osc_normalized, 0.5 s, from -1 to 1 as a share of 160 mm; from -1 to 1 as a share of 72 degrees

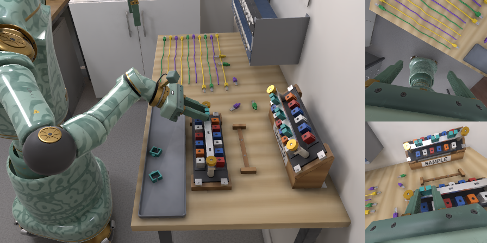R 568 -364 86, 84 -24 -48, -27 -96 1, 27. L 457 49 227, 0 0 -100, 0 -100 0, 110. Camera 360 -968 625, 18 72 -67, 96 -27 -4

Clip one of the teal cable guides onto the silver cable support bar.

[-0.001, -0.002, 0.010, 0.000, 0.000, 0.000, 0.33, -0.001, -0.001, 0.000, 0.000, 0.000, 0.000, -1.00]
